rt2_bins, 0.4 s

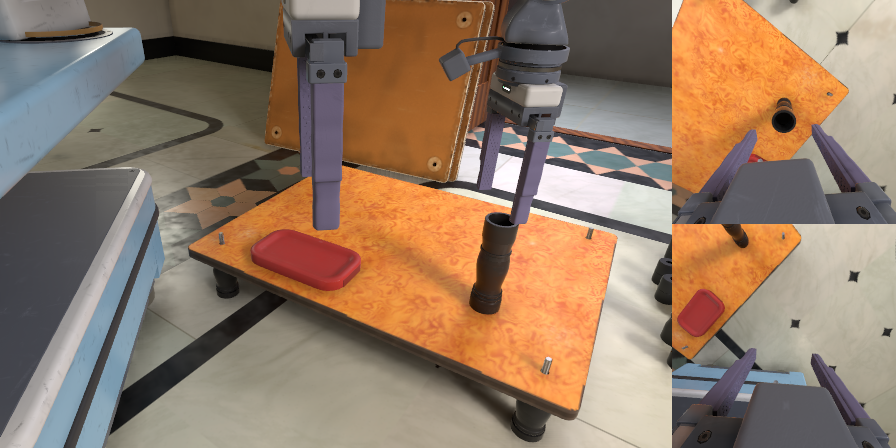R 565 -160 368, 0 0 -100, 0 -100 0, 80. L 805 -9 271, -1 0 -100, 0 -100 0, 80. Camera 526 -482 515, 14 86 -49, 99 -16 1

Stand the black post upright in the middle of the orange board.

0 128 128 128 128 128 128 0 130 126 127 128 128 128 0
